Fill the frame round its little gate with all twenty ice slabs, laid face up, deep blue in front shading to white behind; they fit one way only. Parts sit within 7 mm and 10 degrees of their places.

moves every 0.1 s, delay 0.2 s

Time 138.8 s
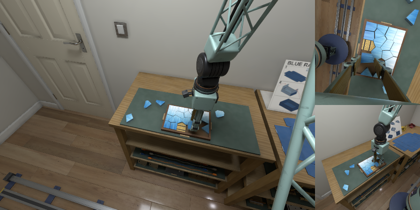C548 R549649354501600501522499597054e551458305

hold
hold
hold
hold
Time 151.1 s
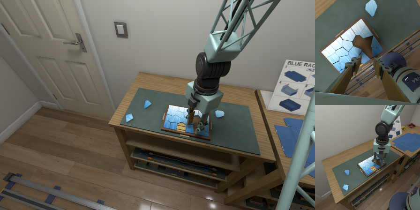C548 R543647351502600500541499409050e546456302

R449500512500532502500
R448501514500532503500
R448502514501532503500
R448502513501532503500
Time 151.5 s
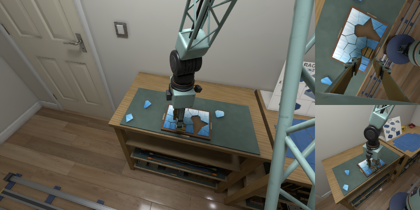C548 R522647357503600500495500400050e534459304

R447503513500533502500
R446503515500533502500
R446504515501533503500
R446504514501533503500
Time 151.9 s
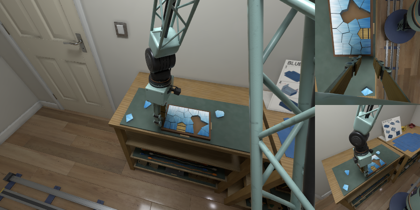C548 R501647363502600500450501414050e521463307

R446504514501534502500
R446504514501534502500
R448503514501532502500
R456502512501527503500
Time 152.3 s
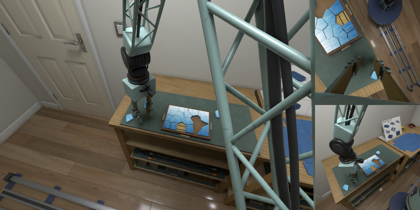C548 R479649369502600500415502448050e509469310

R469502508501519503500
R484501504501510503500
R494500502
R499500501
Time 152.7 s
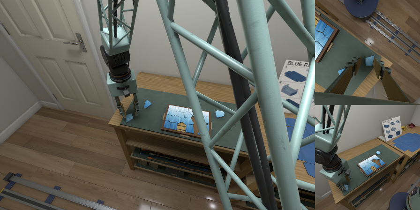C548 R462649373501600500402501480050e501473311

R500501500500500501500
hold
hold
hold
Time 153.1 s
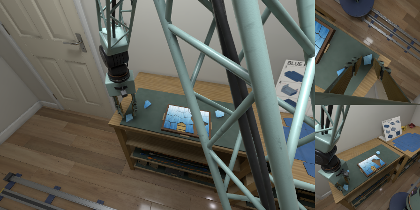C548 R462650373500600500402500481050e502473311

hold
R500509501
R500518500
R500521500
R501516499
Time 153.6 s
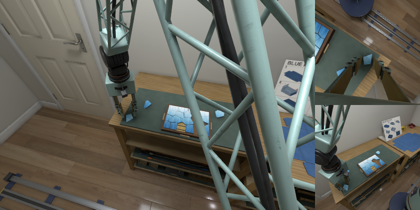C547 R462652373500600500402500481050e500474314

hold
R500503500
hold
R500501500500500500483
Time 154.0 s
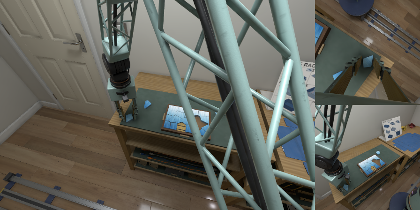C548 R462657373500600500402500481050e499477316

hold
hold
hold
hold
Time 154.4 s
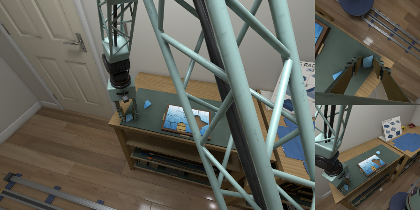C548 R462658373500600500402500481046e499477316

hold
R500500500500500500493
R500499500500500500504
hold
R500500500
hold
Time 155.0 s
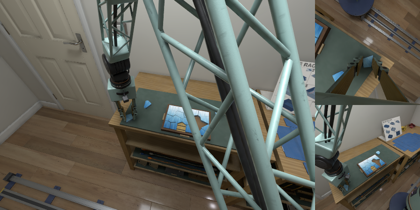C548 R462657373500600500402500481039e499477316

hold
hold
R500488500
R502477500500499500500
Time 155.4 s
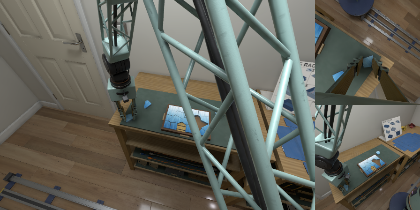C548 R462657373500600500402500481039e499477316

R510471499500495500500
R521477498500489500500
R539487496499480500500
R555495494499472500500
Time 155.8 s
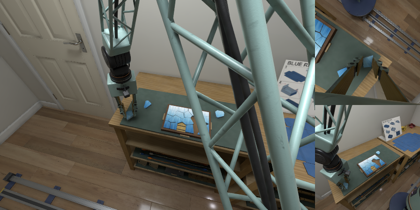C548 R466648373500600501404500473039e505470310

R562500495499469499500
R562499494500469499500
R561500494500469498500
R562500493500469497500
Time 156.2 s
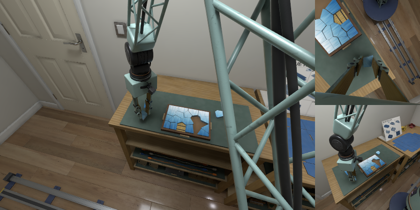C548 R490646371498600500424498435039e520465309

R561501494500469497500
R559501494500469497500
R558502495500470497500
R559503494500470497500
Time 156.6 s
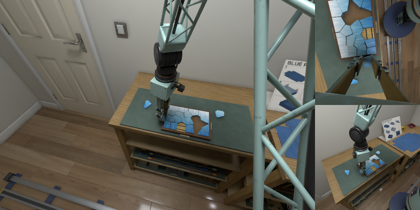C548 R515647368498600500460499408039e534461308

R559504494500470497500
R559505495500470498500
R558505495500470497500
R557504494500471497500
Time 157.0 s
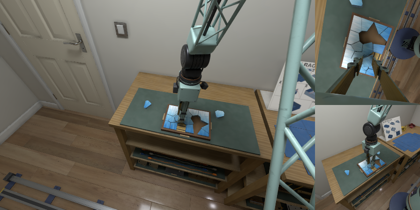C548 R540648366498600500503500400039e548460309

R553502495500473497500
R541501496500479497500
R527501498500486497500
R514502499500493497500
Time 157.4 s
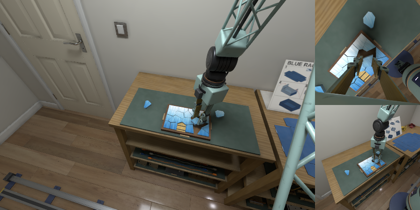C548 R561649363497600500540501408039e560460309

R505504500
hold
hold
hold
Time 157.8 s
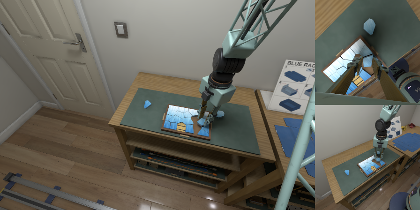C548 R565650363500600500546500411039e562460310

R500500500
hold
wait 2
R500502500
R501504500
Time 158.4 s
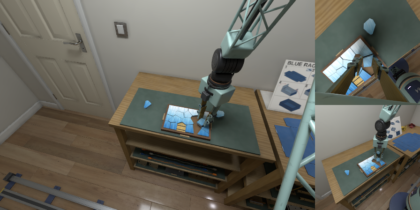C548 R565650363500600500546500411039e561460310

R501507501
R500509500
R501508500
R502505499
